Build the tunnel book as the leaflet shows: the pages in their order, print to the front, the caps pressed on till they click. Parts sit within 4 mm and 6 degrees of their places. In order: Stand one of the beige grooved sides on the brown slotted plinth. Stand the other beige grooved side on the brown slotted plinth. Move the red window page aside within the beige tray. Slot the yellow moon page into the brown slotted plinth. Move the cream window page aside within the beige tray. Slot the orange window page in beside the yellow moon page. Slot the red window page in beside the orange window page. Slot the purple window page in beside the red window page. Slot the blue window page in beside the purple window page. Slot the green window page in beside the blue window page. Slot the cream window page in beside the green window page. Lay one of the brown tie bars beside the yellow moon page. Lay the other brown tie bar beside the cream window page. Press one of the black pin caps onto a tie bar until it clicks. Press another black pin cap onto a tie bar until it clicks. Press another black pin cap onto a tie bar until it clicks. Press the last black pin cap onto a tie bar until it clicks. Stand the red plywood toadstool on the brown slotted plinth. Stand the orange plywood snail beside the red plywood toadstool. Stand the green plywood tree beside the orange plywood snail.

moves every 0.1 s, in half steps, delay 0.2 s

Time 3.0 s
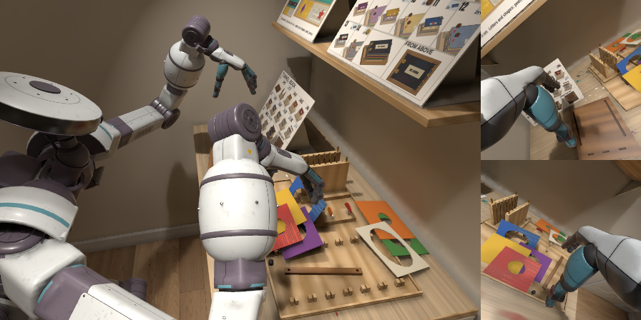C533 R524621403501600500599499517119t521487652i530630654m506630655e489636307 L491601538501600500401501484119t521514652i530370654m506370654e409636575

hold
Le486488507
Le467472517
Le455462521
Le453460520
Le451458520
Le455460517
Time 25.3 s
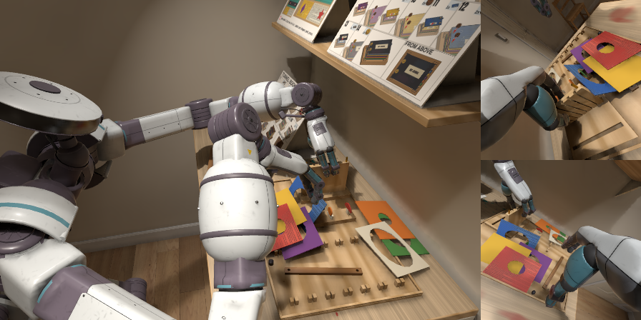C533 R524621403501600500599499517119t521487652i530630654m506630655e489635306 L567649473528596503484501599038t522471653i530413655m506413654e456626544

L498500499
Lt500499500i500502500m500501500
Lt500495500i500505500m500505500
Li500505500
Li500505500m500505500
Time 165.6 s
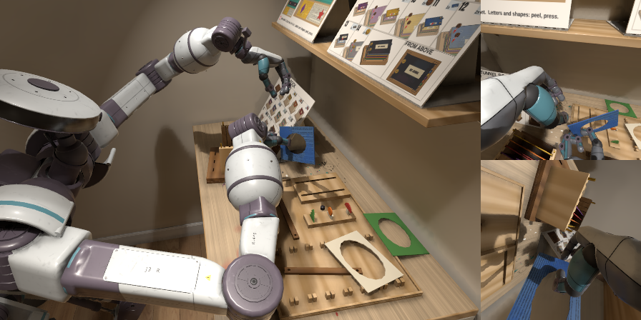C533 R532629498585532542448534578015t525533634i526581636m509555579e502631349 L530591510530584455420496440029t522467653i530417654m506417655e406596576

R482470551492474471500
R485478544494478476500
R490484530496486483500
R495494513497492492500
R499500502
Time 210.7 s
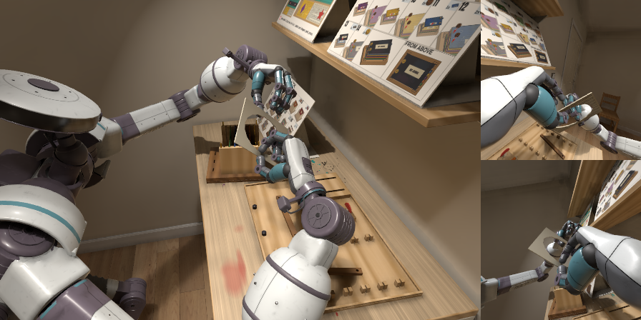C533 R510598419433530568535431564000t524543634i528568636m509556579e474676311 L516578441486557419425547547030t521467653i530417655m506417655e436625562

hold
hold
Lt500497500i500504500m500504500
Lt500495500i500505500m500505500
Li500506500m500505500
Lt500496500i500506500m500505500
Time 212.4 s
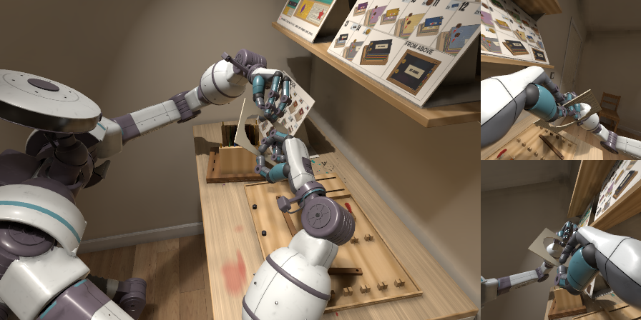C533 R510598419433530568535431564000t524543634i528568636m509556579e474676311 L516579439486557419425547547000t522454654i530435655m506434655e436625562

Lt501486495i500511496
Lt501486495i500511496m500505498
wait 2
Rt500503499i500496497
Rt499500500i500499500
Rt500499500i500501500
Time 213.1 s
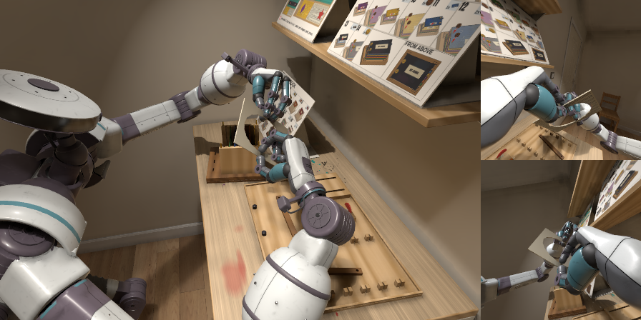C533 R510598419433530568535431564000t524543634i528568636m509556579e474676311 L516579439486557419425547546000t522454653i530436655m505435654e436625562

hold
Rt500498500i500502500
Rt501497500i500504500m500499503
Rt500495500i499508500m500499507
Rt500492501i498510499m500498509
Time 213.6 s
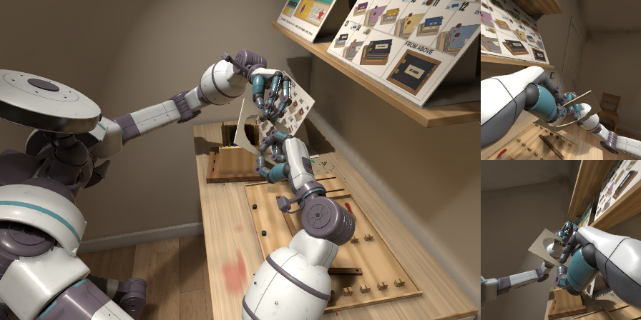C533 R510598419433530568535431564002t524540634i528571636m509555580e474676311 L516579439486557419425547546000t522454653i530436655m505435654e436625562

Rt500495500m500499509
Rm500500506
Rt500501499m500501504
hold
R510496491
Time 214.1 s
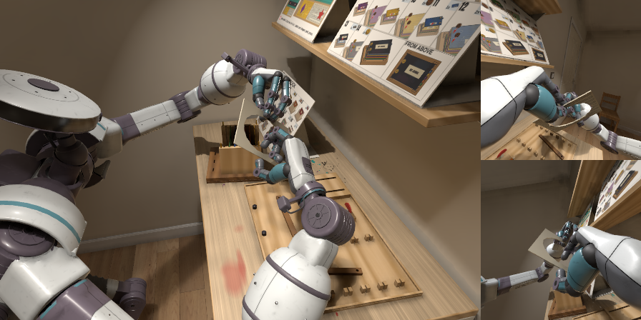C533 R510598419433530568535431564013t524534634i526581635m509554591e474676311 L516579439486557419425547547000t522454653i530436655m505435654e436625562

R525490475m500500501
R535484454496504499500 L496504511502498501500
R539480434486508497500 L486510531508492501500e464482527
R534478414473516492500 L474516556516486502500e435468545
R524476396461524485500 L461520582523480503500
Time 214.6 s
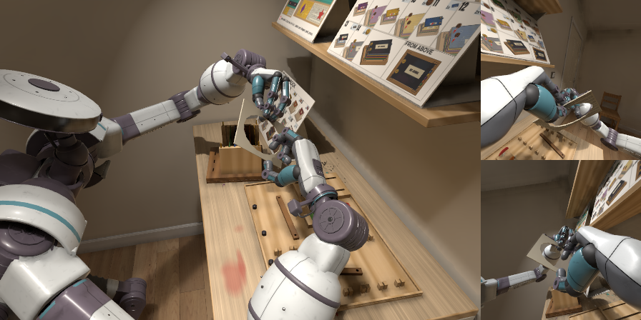C533 R518595409436533569536434566012t524535633i526581635m509554593e475670306 L515581442487559420424546546000t522454653i530436655m505435654e432624564

R520478385453528482500e470392385 L455526596529476503500
R522480384451530483500 L453530604531474504500
R525480383449530482500 L454532606533474504500
R526480385449530482500 L456532607533474504500e398470535
R525480387449530482500 L456532605532474506500e403474528
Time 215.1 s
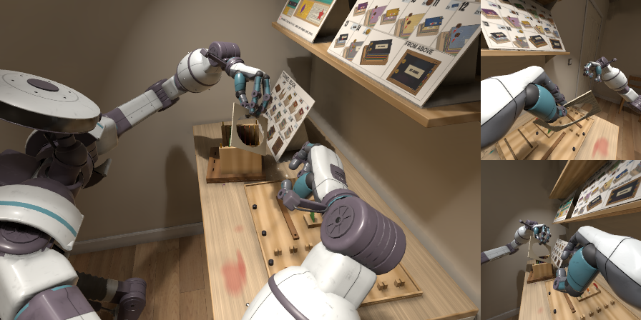C533 R525591379460568561547458578012t524535633i526581635m509554593e468644280 L504589468502577436413533537000t522454653i530437655m505435654e405615578

R523480387451530483500 L454530605533474504500e408478522
R523482387451530483500 L455532603533474504500e412484517
R524482389449530482500 L455532603533474504500
R525484394449528482500 L457534603533472504500
R524486402453526483500 L459536604533472504500
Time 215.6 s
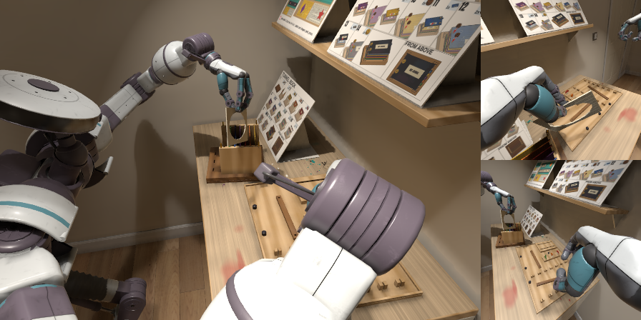C533 R533587346486594531565485574012t524535633i526581635m509554593e460623268 L492599498512592462405521521000t522454653i530436655m505435654e379610584

R520488417460522486500 L458534600532474506500
R515492441470516490500e490470492 L461530594530476505500
R510496465480510492500 L469526578526480504500
L478520556520486504500
R504502501 L488512532512492503500
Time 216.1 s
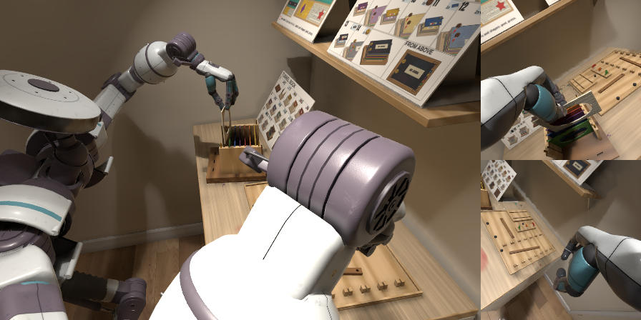C533 R538584325500600502577499563012t524535633i526581635m509554593e456614265 L481608525515599491401515502000t522454653i530436655m505435654e359610584

L497504512
hold
hold
L500500500
hold
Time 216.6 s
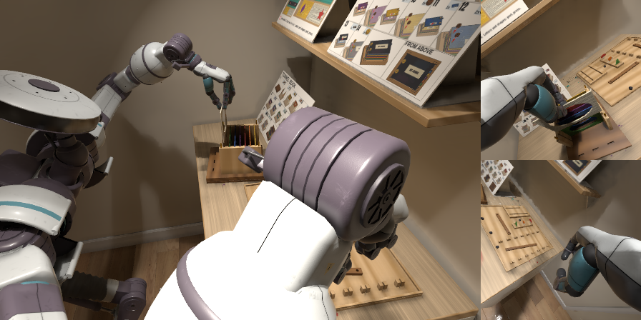C533 R538585325501600501577499563012t524535633i526581635m509554593e456613265 L479609530514599497401514499000t522454653i530436655m505435654e357610584

hold
R500500500
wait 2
L500504500500498500500
L500508500501496503500
L500510500
L502510501499496502500
L501510503499496502500
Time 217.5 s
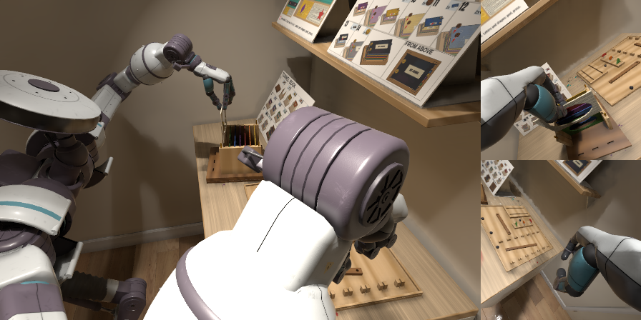C533 R538585325501600501577499563012t524535633i526581635m509554593e456613265 L479611530513599497401513498000t522454653i530436655m505435654e357610584

L500510500
L500510500
L500508500
L500508500
L499506502
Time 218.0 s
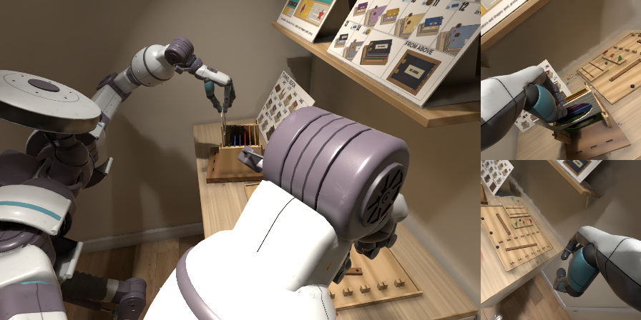C533 R538585325501600501577499563012t524535633i526581635m509554593e456614265 L480614530512599497401512496000t522454653i530436655m505435654e356610584

L499506502502500501500
L499508497504500501500
L500508494506500500500
L501510492506500500500
L500510496
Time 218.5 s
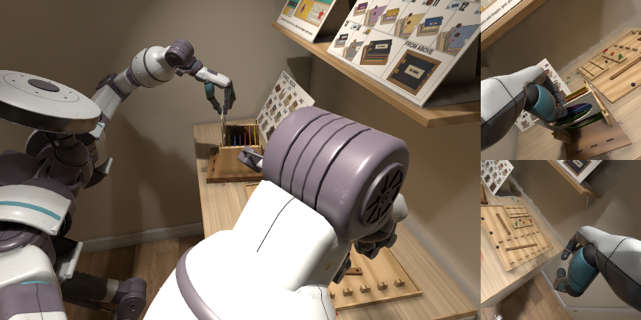C533 R538585325501600501577499563012t524535633i526581635m509554593e456614265 L479615530511599499401511496000t522454653i530436655m505435654e357610584

L501510498t502485495m501504498
L500508500
hold
hold
L500514500
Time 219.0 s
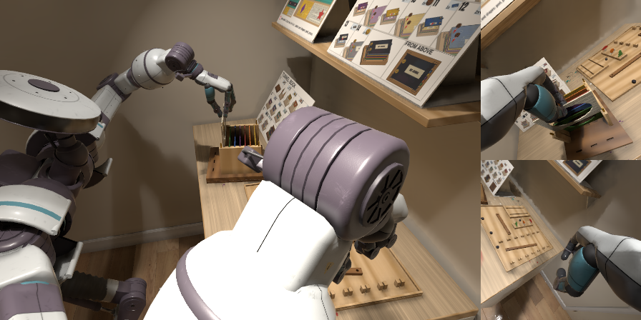C533 R538585325501600501577499563012t524535633i526581635m509554593e456613265 L480618529511599501401511496000t522454653i530436655m506435654e357610584

L500528500
L500538500
L500544500501498498500
L500552500
L498554499
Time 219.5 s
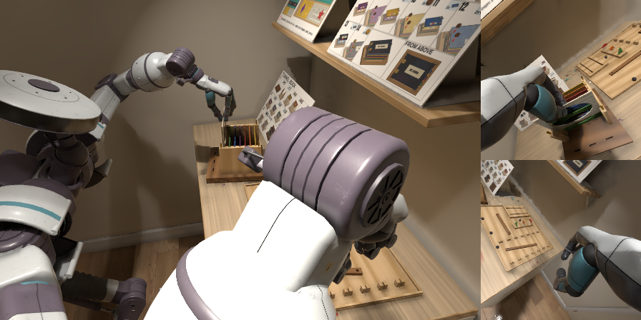C533 R538585325501600501577499563012t524535633i526581635m509554593e456614265 L480624529511599501401511496000t522454653i530436655m506435654e353610584

L498544499
L500532500
L500526500
L499522502t502489497i499508497m500503499
L499512502t501496499i500503499m500501500
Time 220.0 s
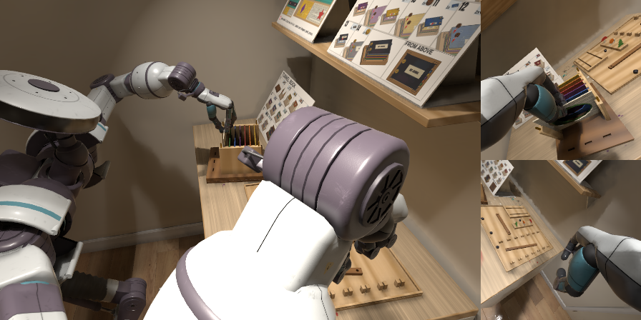C533 R538585325501600501577499563012t524535633i526581635m509554593e456614265 L480636529512599502401512495000t522454653i530436655m506435654e349610583

Lt500501500i500499500m500499500
hold
Li500499500
Lt500501500i500499500m500499500
Lt500503500i500497500m500497500
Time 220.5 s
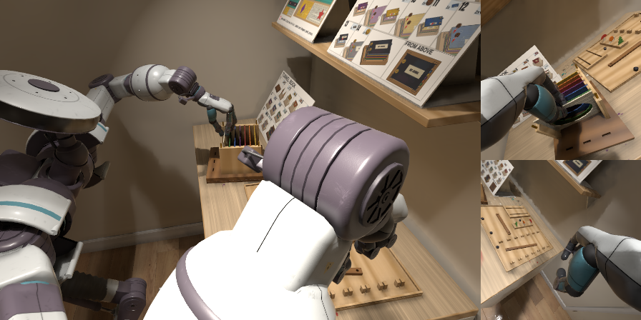C533 R538585325501600501577499563012t524535633i526581635m509554593e456613265 L480638529512599502401512495001t522456653i531435655m506433655e348610583

Lt500505500i500494500m500494500
Lt500503500i500493500
Lt500501500
Lt500498500i499498500
Lt500497500
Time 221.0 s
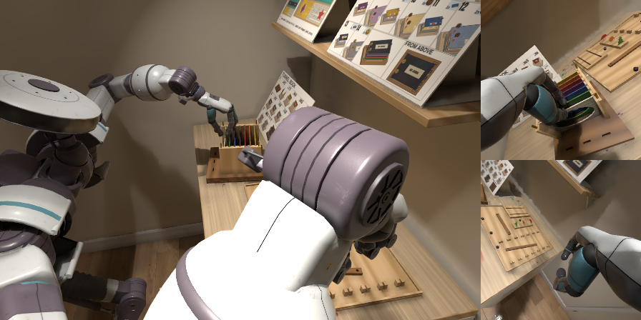C533 R538585325501600501577499563012t524535633i526581635m509554593e456613265 L480638529512599502401512495011t521460653i531428655m506427655e348610583

hold
hold
hold
L501486498
L501470498t500501500i500499500m500499500
L500458500t500504500i500496500m500496500
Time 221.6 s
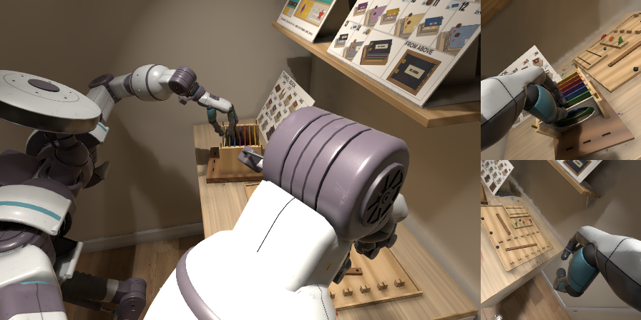C533 R538585325501600501577499563012t524535633i526581635m509554593e456614265 L480638529512599502401512495009t521457653i530427655m506427655e349610583

L500454500t500508500i500492500m500492500
L500458500t500509500i500491500m500491500
L502470501
L502484501
hold
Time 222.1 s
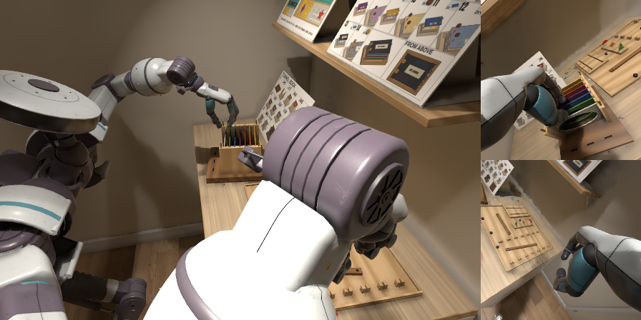C533 R538585325501600501577499563012t524535633i526581635m509554593e456613265 L480627529512599502401512495025t521465653i530419655m506419655e352610583

Lt500501500
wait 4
R500498500 L500496500
R498490499e508498507 L498490499e498490499
R498478499e511492511 L498480499e496480499
R497470501e511482511 L500470500e498470499
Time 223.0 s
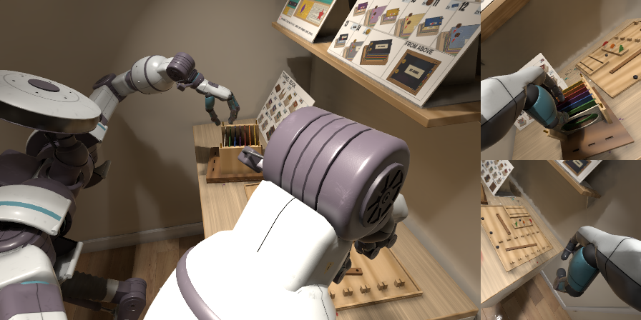C533 R538584325501600501577499563012t524535633i526581635m509554593e457613265 L480625529512599502401512495029t521467653i530417655m506417655e353610584

R498462499e508474512 L500462500e498466499
R500456500e510466513 L500454500e500462500
R500448500e511460515 L500448500e503462499
R500446500e511458515 L500448500e504462500
R500450500e508460512 L500450500e503464499
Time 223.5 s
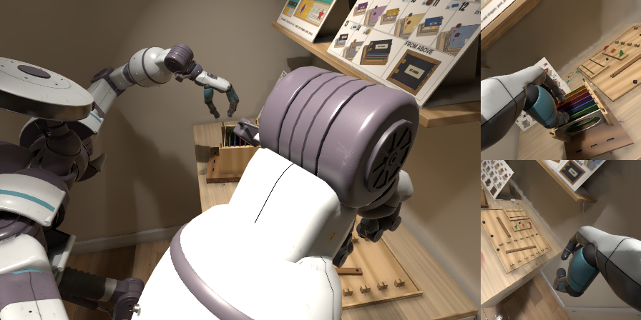C533 R538574325501600501577499564012t524535633i526581635m509554593e460606269 L479615529512599502401512495029t521467653i530417655m506417655e353600583

R500456500e505462509 L500454500e502466501
R500460500e503466508 L500460500e500468500
R500462500e502468507 L500464500501500498500e500470500
R500466500e500470504 L500466500e498472499
R500470500e500472504 L500470500e500474500
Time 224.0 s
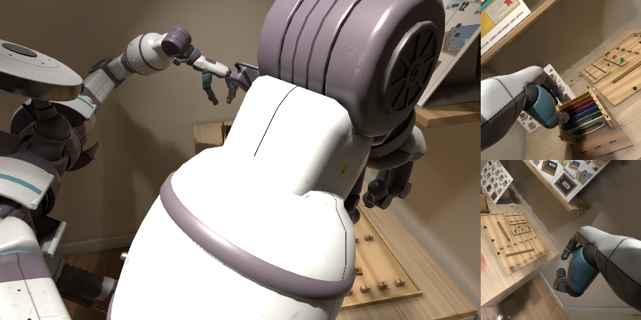C533 R537561325501600501577499563012t524535633i526581635m509554593e462595271 L479602529512599502401512495029t521467653i530417655m506417655e354591583

R500474500e497474503 L500472500e500474500
R500468500499500497500e499472504 L500470500e502474501
R498464499e500470504 L500466500e503474499
R497466501e500470504 L500468500e502474501
R499470502e500472504 L500468500e500474500
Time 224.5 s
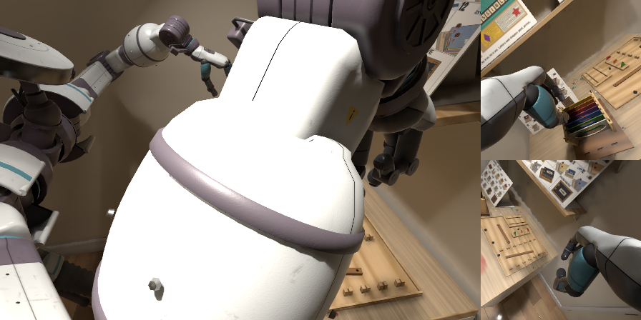C533 R537552325502600501577498564012t524535633i526581635m509554593e462587272 L479594529513599502401513495029t521467653i530417655m506417655e354583583

R500470500e500470504 L500470500e501474498
R500472500e497472503 L500472500e500476500
R500468500e497470503 L500470500e500474500
R500464500e498466506 L500466500e500472500
R500460500e496462505 L500458500e501468498
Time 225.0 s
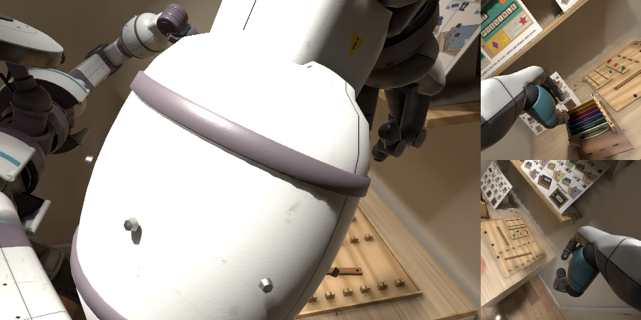C533 R537544325502600501577498563012t524535633i526581635m509554593e461579273 L479585529513599502401513495029t521467653i530417655m506417655e355576583

R498456499e494456504 L498456499e501462498
R498456499e494456504 L498456499e499460497
R498460499e494460504 L500460500e499464497
R500464500e493462506 L500464500e499470497
R502460501e491458507 L500462500e499468497
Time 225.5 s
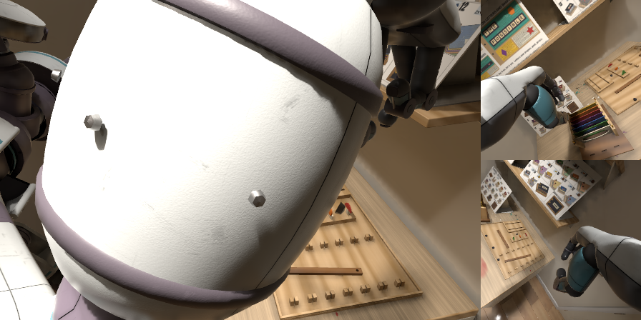C533 R537532325501600501577498563012t524535633i526581635m509554593e460568275 L479574529513599502401513495029t521467653i530417655m506417655e355566583

R502462501e487456506 L500462500e497464497
R502472501e483462504 L500470500e495464496
R504486501e486472503 L503484499e498476495
R506496502499500502500e495488507 L504494500499500502500
R506508500e503502508 L503506499
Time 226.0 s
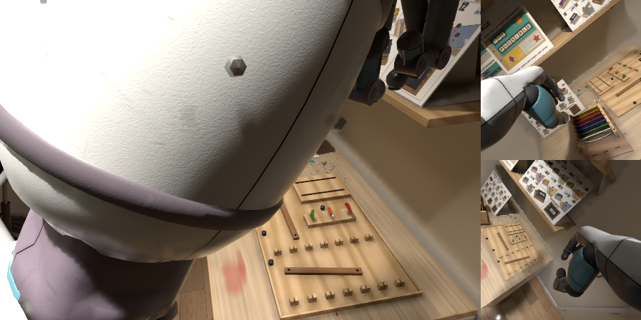C533 R537523325502600501577498563012t524535633i526581635m509554593e457557276 L479564529513599502401513495029t521467653i530417655m506417655e355558582

hold
R500494500 L502496501
hold
hold
B498500502
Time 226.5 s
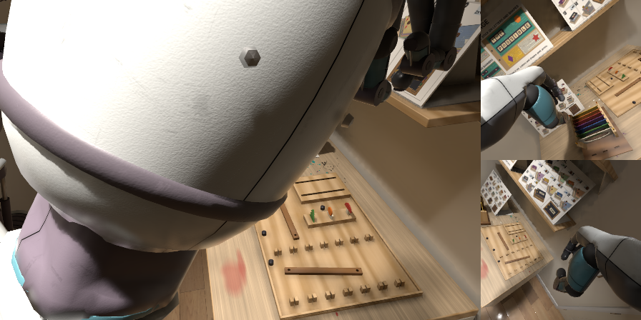C533 R539524325500600500577500563012t524535633i526581635m509554593e457558277 L480566529512599501401512495029t521467653i530417655m506417655e355558582

B491500511
B478500527
B464500545
B453499557
B448499562
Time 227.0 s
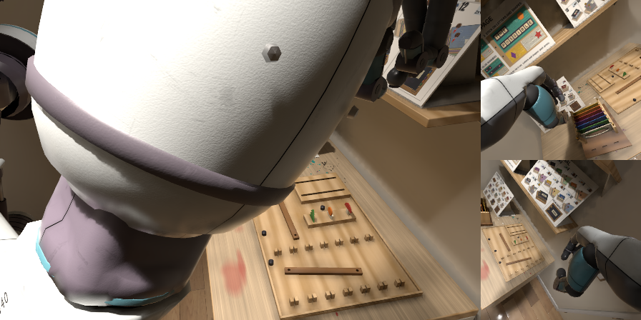C533 R539526334499600501574500568012t524535633i526581635m509554593e459558284 L469566535511599502401511490029t521467653i530417655m506417655e334558580

B449499560
B456499553
R515510495 B467500540
R518510498501500503500 B482500523
hold
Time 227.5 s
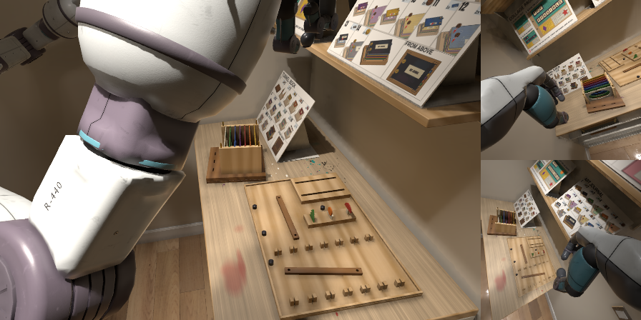C533 R521523370501600500557499582012t524535633i526581635m509554593e457558303 L410565551512599504406513469029t521467653i530417655m506417655e274557567

hold
hold
hold
hold
hold
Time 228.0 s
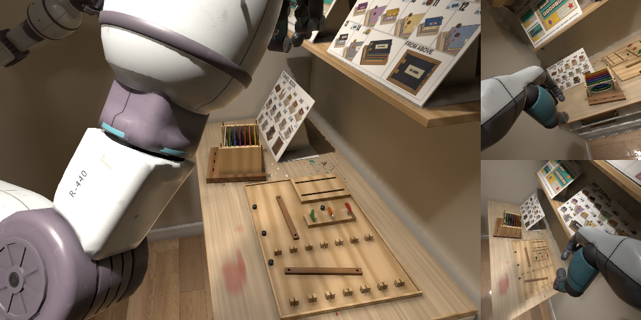C533 R522525374499600501555500583012t524535633i526581635m509554593e458558305 L407566552511599505406512467029t521467653i530417655m506417655e271558566

hold
hold
hold
hold
R498500499
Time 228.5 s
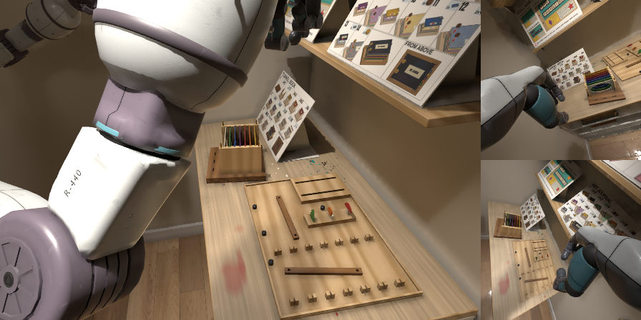C533 R521524374500600501555499583012t524535633i526581635m509554593e458558305 L406565552511599505407512467029t521467653i530417655m506417655e271558566

R499506502500506500500
R504522506498516499500e488500476 L498500499
R511540511496524499500e478496457
R513558511496532499500e473496448
R513576510499538497500e466500439
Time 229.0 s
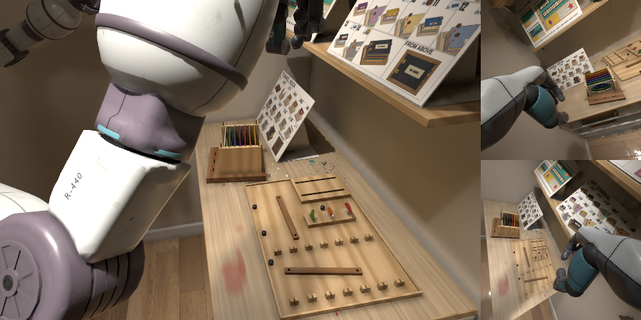C533 R522527375500600500562500579012t524535633i526581635m509554593e455557300 L405565552511599505407512467029t521467653i530417655m506417655e271558566

R510590506501538496500e460500433
R505598504503534497500e457500434
R500598500503530499500e457498440
R496586499504524500500e460496448
R494566498504516500500e469498460
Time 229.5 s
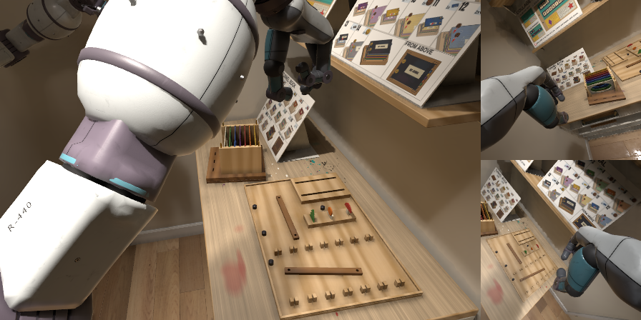C533 R525550377501600498584500554012t524535633i526581635m509554593e446557284 L406565552511599505407512467029t521467653i530417655m506417655e271558566

R496544499504510500500e483502478
Re490500487
R500502500500500500500
hold
hold
